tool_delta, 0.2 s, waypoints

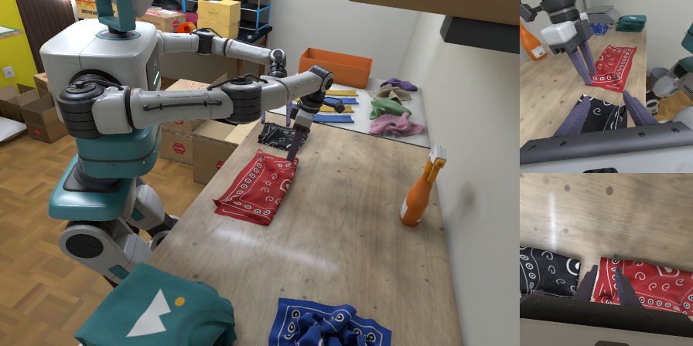R 154 568 913, -14 99 4, -28 0 -96, 40. L 100 524 1048, 0 56 -83, -100 -6 -4, 76. Base. Camera 1466, 5 58 81, 100 -9 0

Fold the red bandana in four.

R499499513 L500500500
